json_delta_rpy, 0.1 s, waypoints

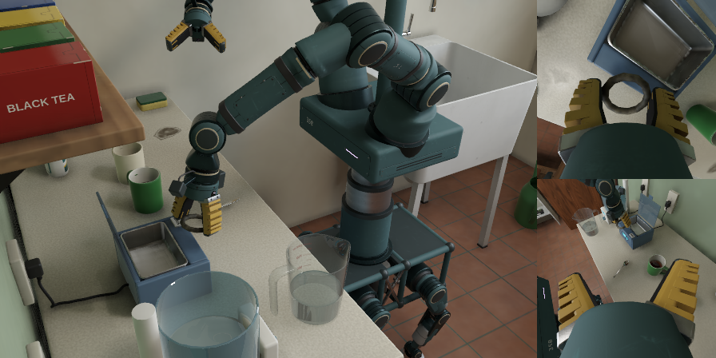R 510 -141 1219, 40 77 -49, 90 -43 5, 87. L 678 237 997, 24 6 -97, 42 -91 5, 60. Camera 964 1109 1687, -39 -74 -54, -88 47 -1

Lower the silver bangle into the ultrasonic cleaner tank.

{"right": {"position": {"x": 0.2, "y": 0.0, "z": -0.2}}, "left": {"position": {"x": 31.1, "y": -5.1, "z": -1.0}, "rotation": {"roll": 1.7, "pitch": -3.5, "yaw": -8.5}, "grip": 0.64}}
